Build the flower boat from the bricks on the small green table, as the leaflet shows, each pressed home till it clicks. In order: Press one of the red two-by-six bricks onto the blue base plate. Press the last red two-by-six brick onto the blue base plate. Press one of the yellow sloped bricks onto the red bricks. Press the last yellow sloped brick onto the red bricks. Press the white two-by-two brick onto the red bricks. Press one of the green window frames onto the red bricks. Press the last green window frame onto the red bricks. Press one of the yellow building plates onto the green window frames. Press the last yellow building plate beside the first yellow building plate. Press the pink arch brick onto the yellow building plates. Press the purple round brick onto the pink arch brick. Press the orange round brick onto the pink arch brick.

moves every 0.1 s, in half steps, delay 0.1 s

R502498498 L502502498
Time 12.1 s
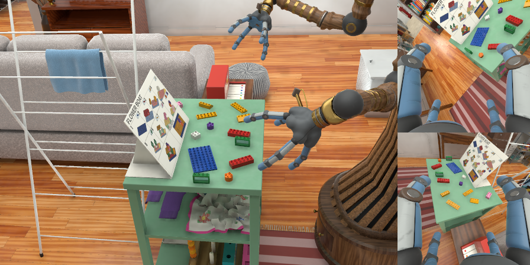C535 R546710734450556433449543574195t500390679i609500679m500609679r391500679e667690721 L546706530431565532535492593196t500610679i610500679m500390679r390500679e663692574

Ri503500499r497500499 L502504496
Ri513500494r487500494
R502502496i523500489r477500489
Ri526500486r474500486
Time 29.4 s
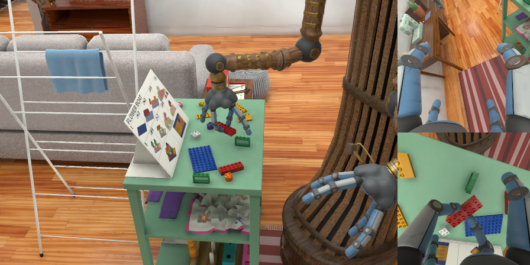C535 R510754625508599494435501424027t500477679i618500676m500523678r382500676e602693666 L574706447425565493484493598196t500610679i610500679m500390679r390500679e653692545

R438518444499534502500
R438520444499534502500
R435520445499534502500
R436520443497534501500
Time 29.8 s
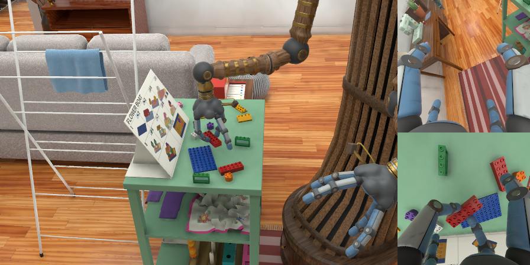C535 R496757613506600492417501445027t500477679i616500677m500523678r384500677e588691659 L574706448425565493484493598196t500610679i610500679m500390679r390500679e653692545

R441520446497532501500
R448520455499530502500
R463522468499524502500
R477524479497516501500
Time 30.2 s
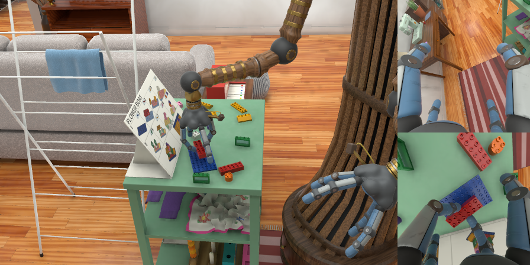C535 R484761603504599491406501466027t500477679i616500677m500523678r384500677e575687652 L574706447425565493484493598196t500610679i610500679m500390679r390500679e653692545

R490524489
R496518495
R499514497
R499510497
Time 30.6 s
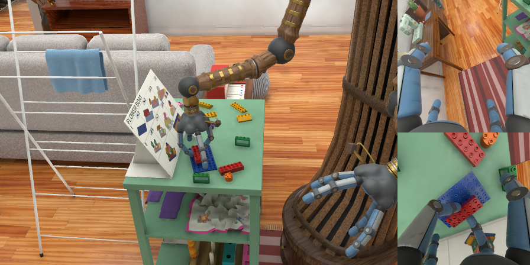C535 R482765601504599489404501471027t500477679i616500677m500523678r384500677e572685650 L574706448425565493484493598196t500610679i610500679m500390679r390500679e653692545

hold
hold
hold
R501510498501504503500
R501516498502506501500
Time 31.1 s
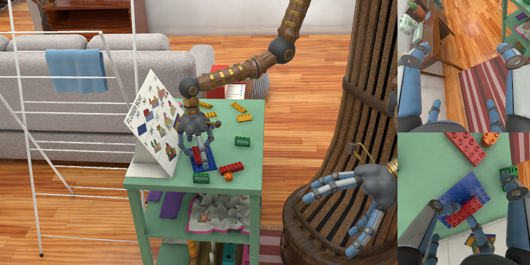C535 R482766601504599489404500471027t500477679i616500677m500523678r384500677e572685650 L574706448425565493484492598196t500610679i610500679m500390679r390500679e653692545

R501514498500504500500
R499512497
R499512497
hold
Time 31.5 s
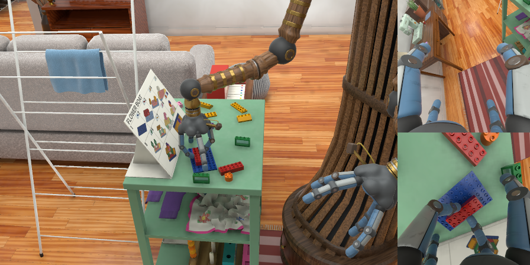C535 R483768601502599489403499474027t500477678i616500677m500523678r384500677e573686651 L574706448425565493484492598196t500610679i610500679m500390679r390500679e653692545

R499510497
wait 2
R499512497
Rt500506497m499492496
R499506497t500502499m500497499
R499502497t500499500m500501500
Rt500499500m500501500
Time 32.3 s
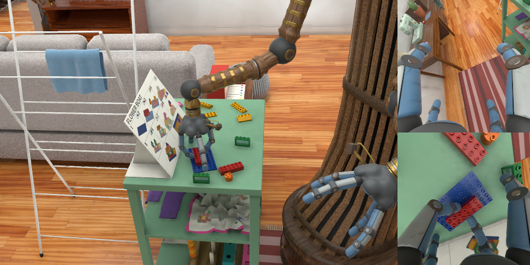C535 R483768601502599489403499474027t500477678i616500677m500524678r384500677e573686651 L574706448425565493484492598196t500610679i610500679m500390679r390500679e653692545

Rt500498500m500502500
Rt500498500m500502500
Rt500497500m500503500
hold
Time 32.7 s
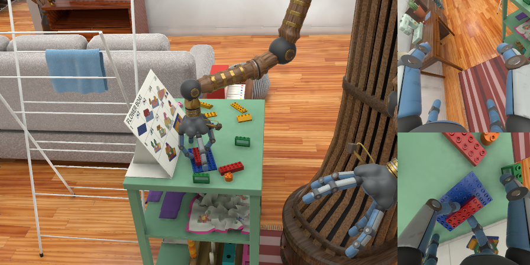C535 R483768601502599489404499474033t500474679i616500677m500526679r384500677e573686651 L574706448425565493484492598196t500610679i610500679m500390679r390500679e653692545

Rt500498500i514500493m500502500r486500493
Ri521500489r479500489
R498500499t500499500i520500488m500501500r480500488
R498486499i515500490r485500490
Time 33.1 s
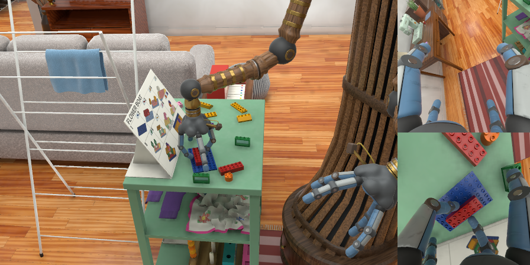C535 R483768601502599489404499474037t500472679i632500669m500528679r368500669e573686651 L574706448425565493484492598196t500610679i610500679m500390679r390500679e653692545

R499474497i509500492r491500492
R500480496507506500500i511500491r489500491
R500494496513510501500
R499498495515512502500i506500495r494500494
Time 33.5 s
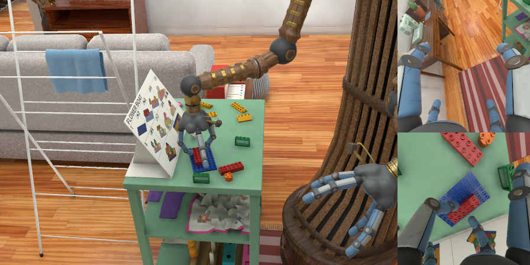C535 R483763601502600492403500477038t500471679i641500662m500529679r359500662e573686651 L574706448425565493484493598196t500610679i610500679m500390679r390500679e653692545

R500500493514512504500i504500497
Rr497500497
R499502497i501500499r497500497
Rr497500497
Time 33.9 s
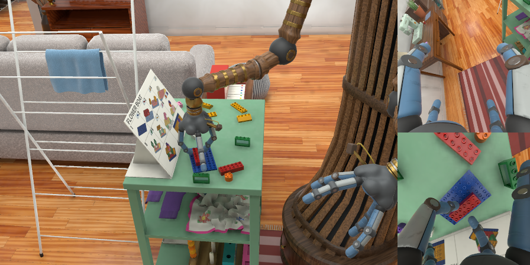C535 R483763601499600500401499483038t500471679i645500658m500529679r358500661e573686649 L574706447425565493484492598196t500610679i610500679m500390679r390500679e653692545

Rt500504500m500495500r496500496
hold
Rt500505500
Rt500505500m500495500
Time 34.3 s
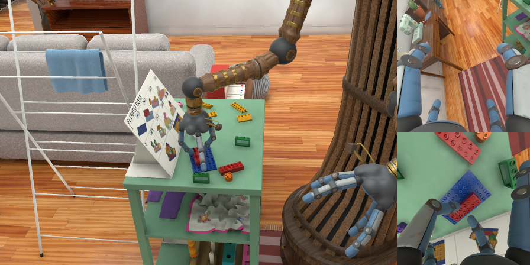C535 R483762601499600500401499483031t500475679i644500659m500525679r359500662e573686649 L574706448425565493484493598196t500610679i610500679m500390679r390500679e653692545

Rt500504500m500495500
Rt500505500m500495500
Rt500505500m500495500
Rt500505500m500495500
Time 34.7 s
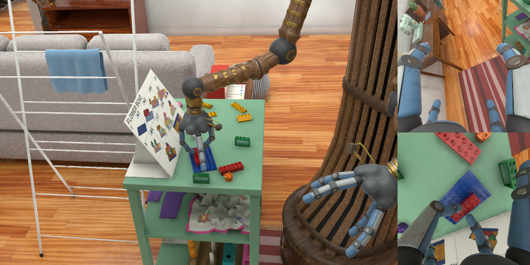C535 R483762601499600500401499483020t500480679i644500659m500520679r359500662e573686649 L574706448425565493484492598196t500610679i610500679m500390679r390500679e653692545

Rt500505500m500495500
Rt500505500m500494500
Rt500505500m500494500
Rt500505500m500494500
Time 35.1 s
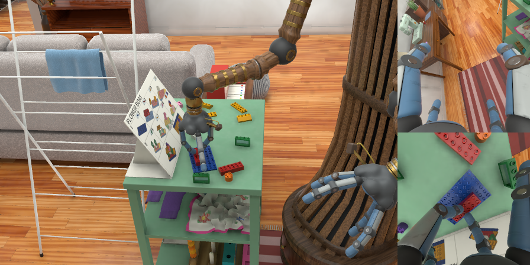C535 R483762601499600500401499483008t500487679i644500659m500514679r359500662e573686649 L574706448425565493484492598196t500610679i610500679m500390679r390500679e653692545

Rt500505500m500494499
Rt500505500m500494499
R499508497t500502499i501500499m500495498r495500496
R499518497t500505497i499500501m500491495r498500498
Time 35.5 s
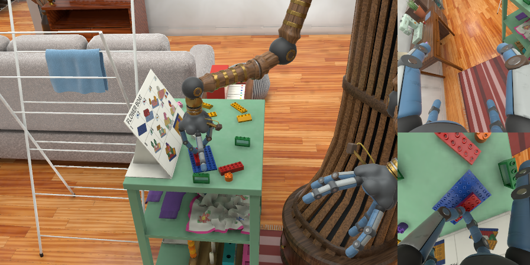C535 R483763601499600500401499483000t500492679i644500659m500509680r359500662e573686649 L574706448425565493484492598196t500610679i610500679m500390679r390500679e653692545

R499522497t500505497i493500506r504500503
R499522497i494500505m500493497
R499526497t500506497m500492496r508500506
R499532497i498500502r507500505
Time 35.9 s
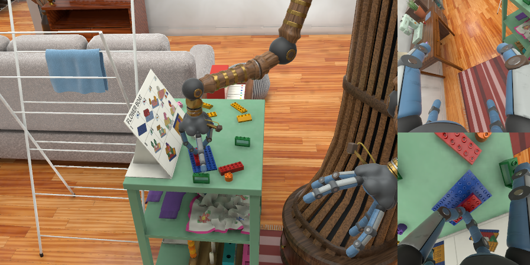C535 R483764601499600500401499483000t500492679i638500664m500507679r361500664e573685649 L574706448424565493484492598196t500610679i610500679m500390679r390500679e653691545

R499536497r506500504
R499538497r505500503
R501540498i499500500m500491495r505500503
Rt500507496i497500502m500490494r507500504
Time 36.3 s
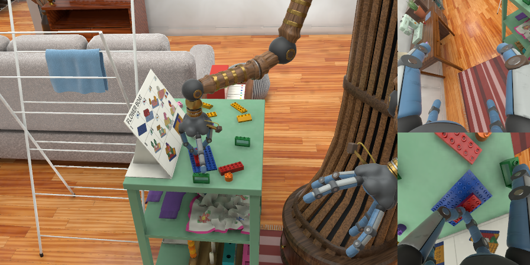C535 R483764601500600500401500483000t500492678i637500665m500507678r369500669e572685648 L574706448424565493484493598196t500610679i610500679m500390679r390500679e653691545

Rt500508496i494500504m500489494r508500505
Rt500509496i492500505m500488493r508500505
Rt500505498i492500505m500492496r506500503
Ri495500503r501500500
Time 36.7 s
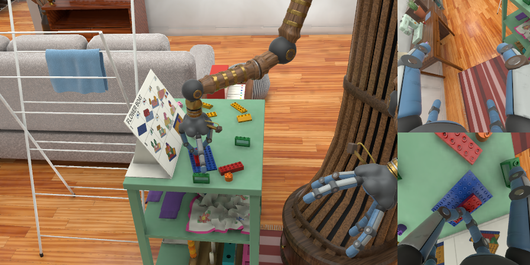C535 R483765601500600500402500483000t500493678i630500670m500507678r377500674e571685648 L574706448424565493484492598196t500610679i610500679m500390679r390500679e653691545

Ri497500501r496500498
R498528499i499500500r494500497
R499510497r495500497
R499496497i501500500r497500498
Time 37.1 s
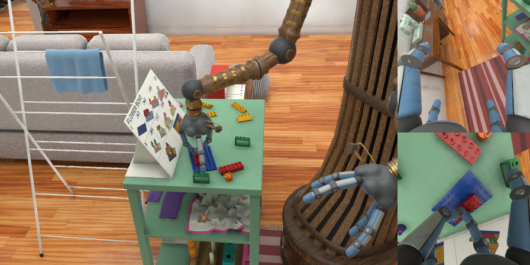C535 R483764601500600500402500483000t500493678i627500671m500507679r374500672e572685648 L574706448425565493484492598196t500610679i610500679m500390679r390500679e653692545

R501486498
R504480498t500500499i503500499m500497498r497500498
R505484496502500501500t500478503i508500494m500520502r491500494
R508492491t500455503i514500490m500544502r484500489
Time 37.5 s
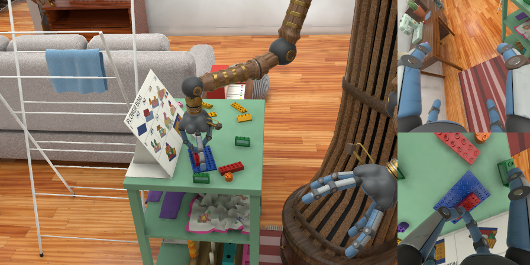C535 R483761601499600500401499483000t500491679i630500670m500507679r371500670e573686649 L574706447425565493484493598196t500610679i610500679m500390679r390500679e653692545

R513498487503498499500t500453500i514500489m500549501r484500488
R520500482504496500500t500472498i511500491m500535499r490500492
R527500479504496500500t500485497i504500496m500522498
R533502476504496500500i505500496r497500497
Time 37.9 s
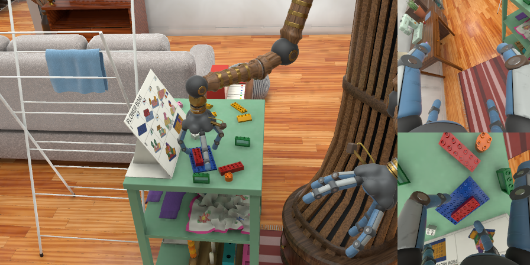C535 R487759598499600502402499481090t500444680i643500661m500554680r356500660e575686649 L574706448425565493484492598196t500610679i610500679m500390679r390500679e653692545

R537502473506494501500
R538500472506494501500i504500497
R538500472506494501500i501500499
R539502470506494501500
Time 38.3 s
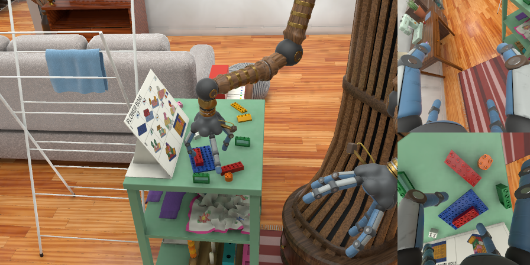C535 R496758593497600506403499477104t500438679i647500657m500562679r357500660e579687649 L574706448425565493484493598196t500610679i610500679m500390679r390500679e653692545

R539504470506494501500
R538502472504494500500
R538502472505494499500i502500498
R535504472507496500500
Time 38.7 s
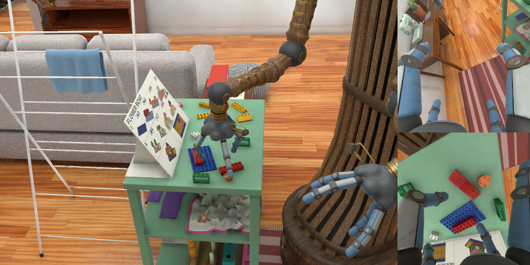C535 R505758587496599510404499472104t500438679i644500659m500562679r357500660e583688648 L574706448425565493484492598196t500610679i610500679m500390679r390500679e653692545

R532504475504496500500
R527504479503496499500
R525504482504496500500
R518504485
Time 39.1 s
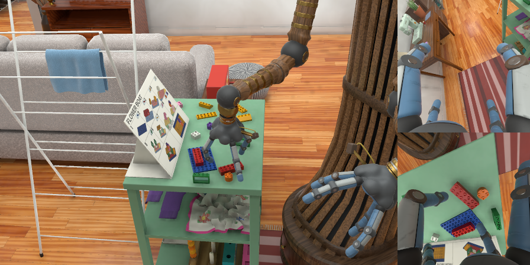C535 R512758583495599514405499469104t500438679i644500660m500562679r357500660e584688647 L574706448425565493484492598196t500610679i610500679m500390679r390500679e653692545

R515506486503498499500i503500497
R512510488503498499500
R504514493
R499516497500498500500
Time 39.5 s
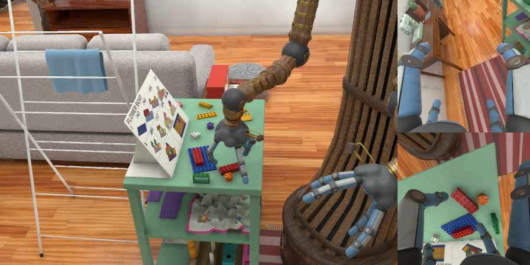C535 R515759581494599516405500468104t500438679i644500660m500562679r357500660e585688646 L574706448425565493484493598196t500610679i610500679m500390679r390500679e653692545

R498514496
R499512497
R499510497
R499508497
